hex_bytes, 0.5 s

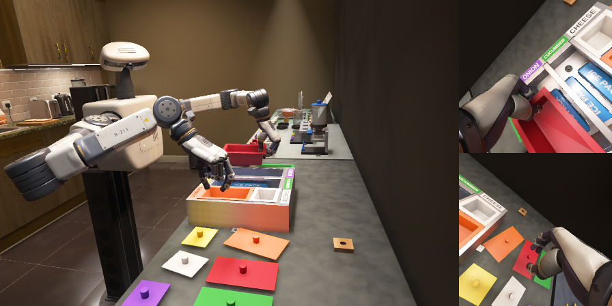R -56 290 721, 0 100 0, 97 0 -25, 30, tips 15 24 124, 24 69 125, 6 69 125, -10 40 66, -21 39 60. L 114 342 1138, -36 92 14, -86 -39 33, 0, tips 15 -38 124, 18 -52 126, 4 -50 124, -12 -46 121, -27 -49 110. Base. Camera 1282, -2 27 96, 100 6 0

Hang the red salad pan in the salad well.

800800800800800800B118008008008008008008008008008008008008008008009157D68BF800800800FFF800800800800800800800800800800800800800800800800800800
